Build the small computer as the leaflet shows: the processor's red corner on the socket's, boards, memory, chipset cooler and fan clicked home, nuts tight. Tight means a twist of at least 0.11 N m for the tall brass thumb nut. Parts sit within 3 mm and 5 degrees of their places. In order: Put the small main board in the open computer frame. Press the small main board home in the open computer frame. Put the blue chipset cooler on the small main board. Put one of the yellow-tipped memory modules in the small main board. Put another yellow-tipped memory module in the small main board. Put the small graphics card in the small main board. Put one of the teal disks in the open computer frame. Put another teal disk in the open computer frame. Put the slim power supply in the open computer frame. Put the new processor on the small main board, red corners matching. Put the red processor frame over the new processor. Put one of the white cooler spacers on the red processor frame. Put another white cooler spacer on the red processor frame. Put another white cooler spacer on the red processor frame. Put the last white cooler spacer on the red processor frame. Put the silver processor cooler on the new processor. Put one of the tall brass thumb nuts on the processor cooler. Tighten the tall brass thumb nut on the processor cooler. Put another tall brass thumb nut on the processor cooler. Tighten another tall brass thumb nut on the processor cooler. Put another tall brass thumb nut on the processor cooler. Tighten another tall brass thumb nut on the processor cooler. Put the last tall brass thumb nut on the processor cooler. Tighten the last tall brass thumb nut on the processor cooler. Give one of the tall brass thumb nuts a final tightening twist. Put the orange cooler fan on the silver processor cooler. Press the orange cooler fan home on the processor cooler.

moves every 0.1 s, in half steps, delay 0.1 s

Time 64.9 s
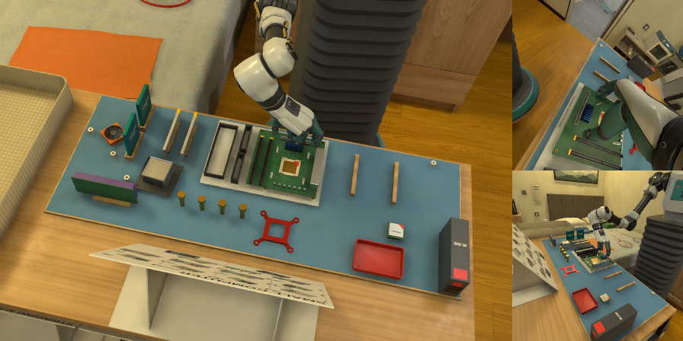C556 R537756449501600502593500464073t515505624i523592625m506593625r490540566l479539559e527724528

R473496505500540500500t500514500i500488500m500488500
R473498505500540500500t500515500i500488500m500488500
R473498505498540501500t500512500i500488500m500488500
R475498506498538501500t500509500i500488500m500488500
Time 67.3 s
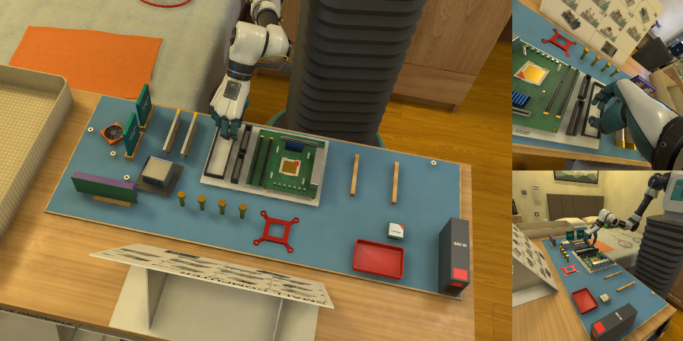C556 R503757452502600499455500410022t515528624i524566626m506565625r490540566l479539559e523730551

R473496505501540502500
R474498504501540502500
R474498504501538502500
R473498502501538502500
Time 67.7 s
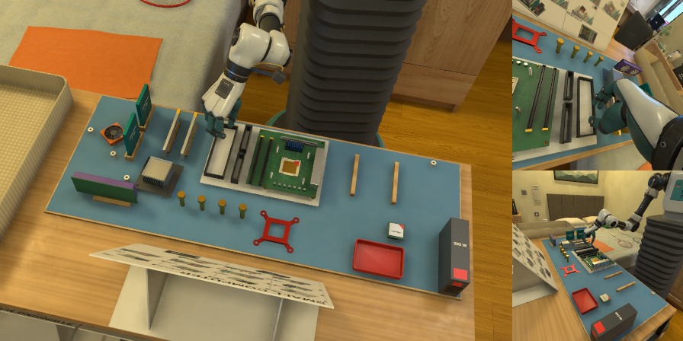C556 R497757453501600500432501427022t515528624i524566626m506565625r490540566l479539559e525730548

R472496503500540500500
R474496504500540500500
R474498504501538502500
R474498504501538502500
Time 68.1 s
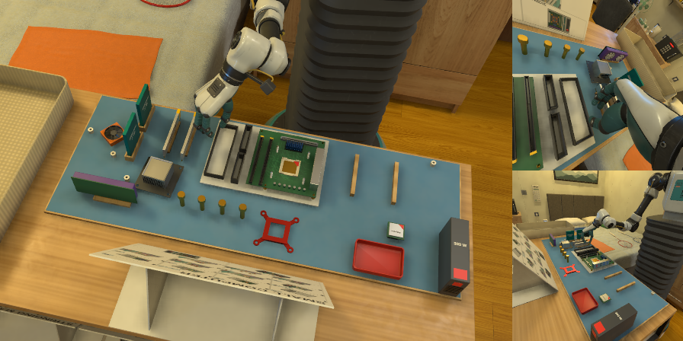C556 R491757454501600499414501448022t515528624i524566626m506565625r490540566l479539559e526729543

R473498505501540502500
R473498505501540502500
R473496502500540500500
R473496502500540500500
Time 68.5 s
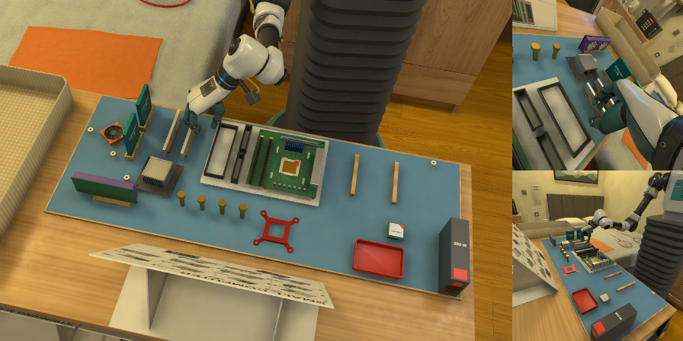C556 R485757454501600499403501474022t515528624i524566626m506565625r490540566l479539559e526727538

R473498505501540502500
R473498505501538502500
R473496505500538500500
R473496505500538500500
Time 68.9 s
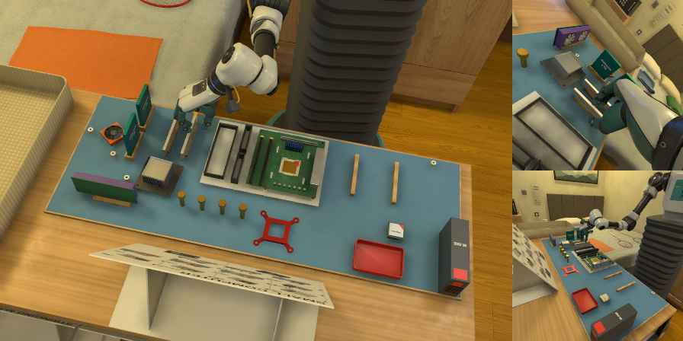C556 R479757455500600499400500502022t515528624i524566626m506565625r490540566l479539559e524724531

R479496504500534500500
R485496502501524502500
R492496503501514502500
R499496503500506500500
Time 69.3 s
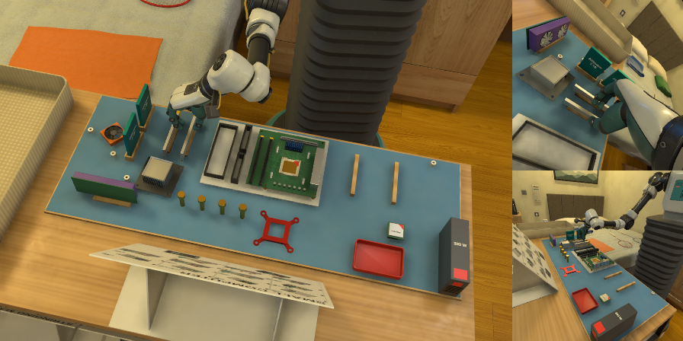C556 R475757455500600500402500521022t515528624i524566626m506565625r490540566l479539559e523721527

hold
hold
hold
R501496502
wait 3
R504518502501498506500
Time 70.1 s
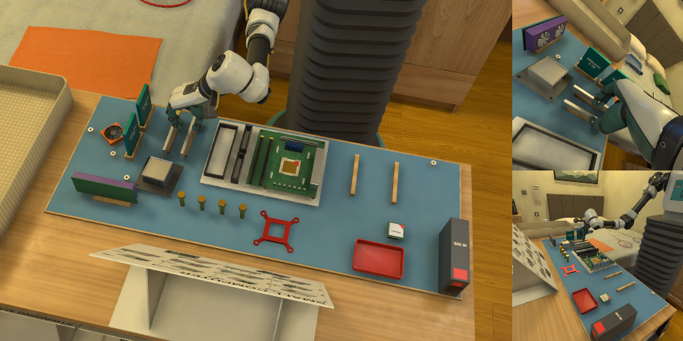C556 R475757455500600500402500521022t515528624i524566626m506565625r490540566l479539559e523721527

R506538501503498512500
R507536500504498510500
R504518500501498506500
hold
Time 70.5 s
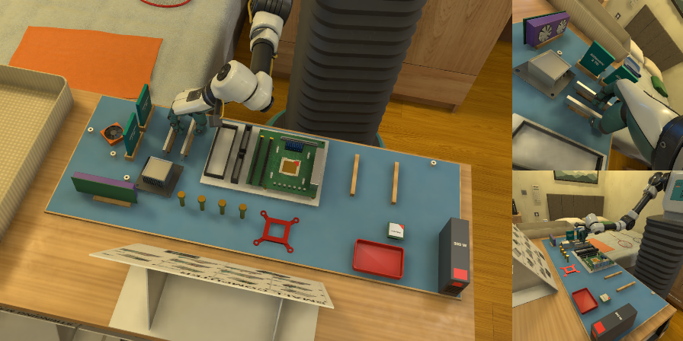C556 R475763455495600502402494520022t515528624i524566626m506565625r490540566l479539559e526722527

R502500503
hold
hold
hold
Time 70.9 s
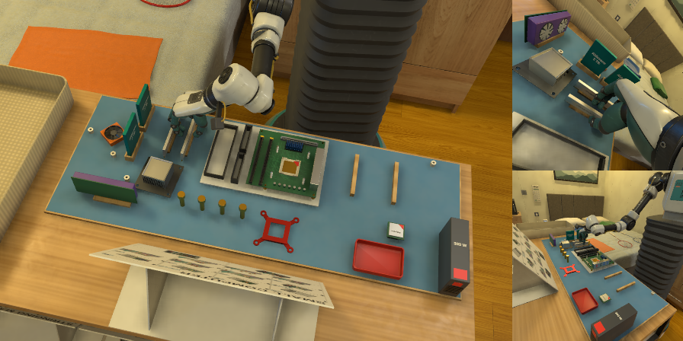C556 R475764455494600501402494519022t515528624i524566626m506565625r490540566l479539559e526723527

Rt500506500i500494500m500496501
hold
Rt500506500i500493500m500495500
Rt500505500i500493500m500494500
Rt500505500i500493500m500494500
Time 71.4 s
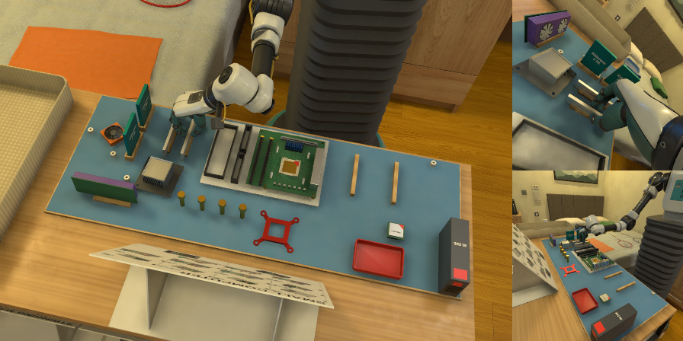C556 R475764455494600501402494519009t515535625i524558626m506559626r490540566l479539559e526723527

Rt500505500i500493500m500494500
Rt500500499i500498499m500494499
Rt500505498i499496498m500498498
Rt501510497i498494497m500497498r500500498l500500499
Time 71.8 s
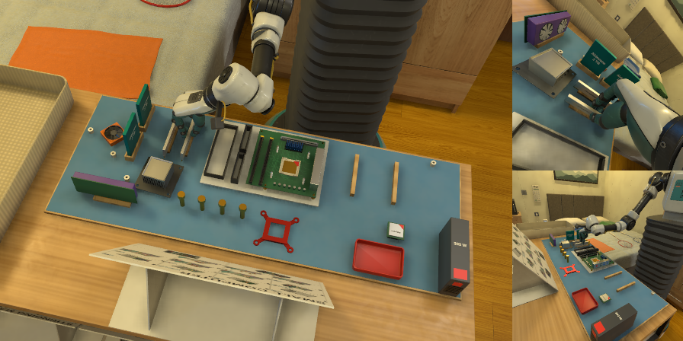C556 R475764455494600501402494519004t515534625i524553626m506554626r490540566l479539559e526723527

Rt502516495i499495497m500497498r500500497l501500497
R503490501t502517495i499496498
R503480501t502515495i499496498r500500497l501501497
R501476502i499495498r500500497
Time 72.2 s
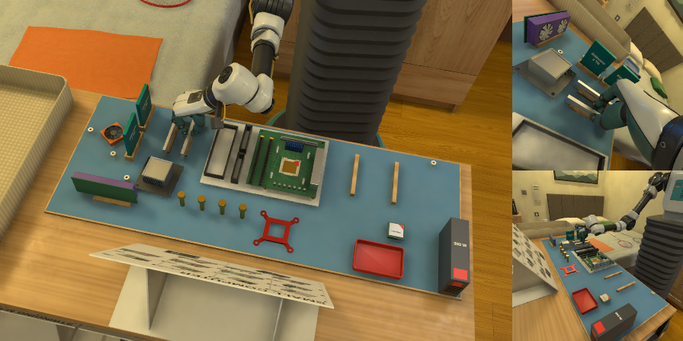C556 R475763455494600502402494520002t515536625i523552626m507553625r490540563l479539556e526722527

Rl500500498
R502492503r500500497l500500498
hold
Ri499497498m499495498r500501497l500501498
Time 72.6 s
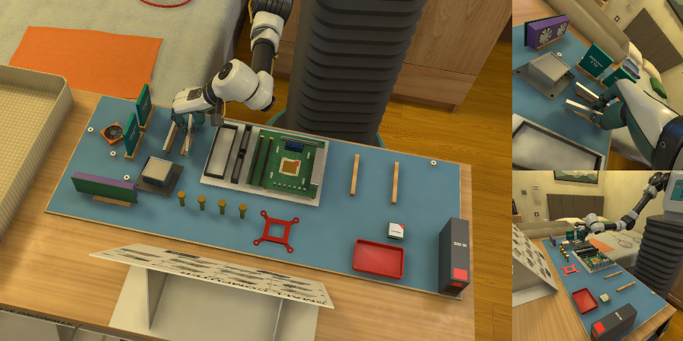C556 R475761455494600501402494519002t514536625i524551626m507555625r491540559l479540554e526722527

R504494500
R514482496500502500500
R527468490t504514496i499497498r499501499l500501498
R551462480498504501500
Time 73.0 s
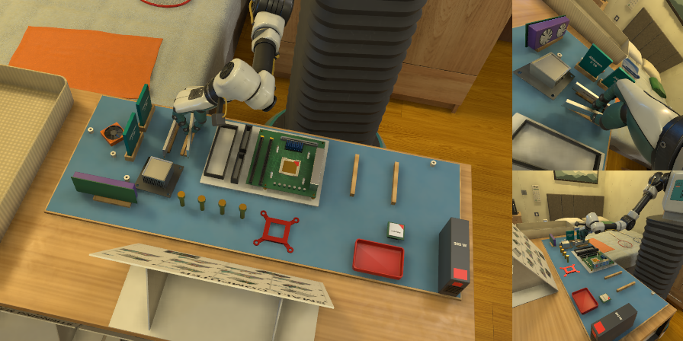C556 R477759454494600502402494520002t514536625i523552626m506555626r490541557l479541552e527722525

R574466471497506499500
R593474464498508497500i499497498r500501499
R599480462498508497500
R601486461499508498500
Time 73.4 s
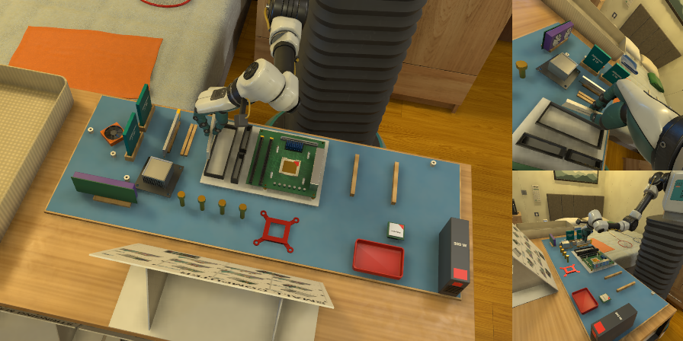C556 R494754447495600500403496525002t514536625i523552626m506555626r490542556l478542551e539720518

R601492461499508498500
R602498460496508498500
R599502462496508498500
R582504468498506497500
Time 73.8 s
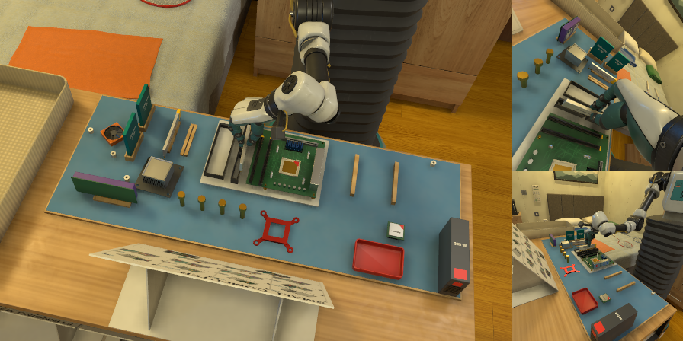C556 R515754439497600499405497531002t514536625i523552626m506555626r490542556l478542551e553715511

R561508476498506497500
R535508488
R517506497t505514496i500497498r500501500
R506502501
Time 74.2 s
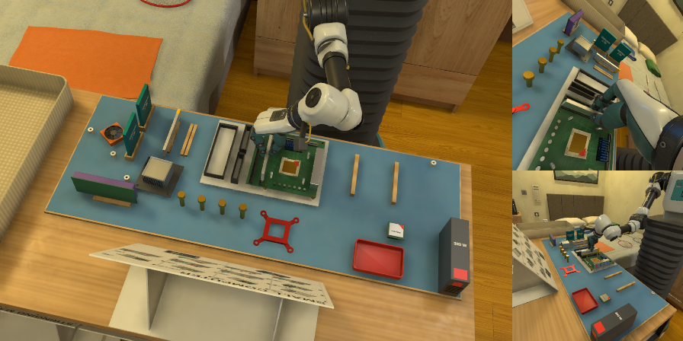C556 R523756436498600498406499533002t514536625i523552626m506555626r490543556l478542551e557711508

hold
hold
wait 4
R499498503
R499500506499500503500
